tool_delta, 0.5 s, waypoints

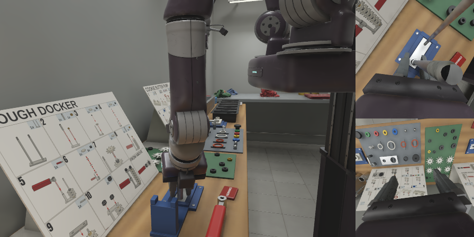R 97 -13 992, 0 100 0, -16 0 -99, 94. L 0 289 553, -8 84 53, 99 0 16, 29. Base. Camera 326, 0 19 98, 100 2 0

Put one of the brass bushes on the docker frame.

R527551572496539556478 L480494414502499497500 B500500500
